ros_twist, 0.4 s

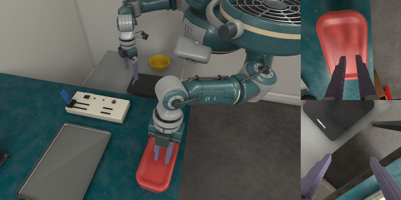R 348 -127 52, 0 0 -100, 0 100 0, 80. L 467 306 94, 13 11 -99, -65 76 0, 19. Camera 610 494 600, -33 -58 -74, -86 52 -2

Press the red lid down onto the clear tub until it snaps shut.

right_twist: {linear: {x: 0.000, y: 0.000, z: 0.000}, angular: {x: 0.00, y: 0.00, z: 0.00}}
right_gripper: {position: 0.080}
left_twist: {linear: {x: 0.016, y: -0.018, z: -0.045}, angular: {x: 0.00, y: 0.00, z: 0.00}}
left_gripper: {position: 0.019}
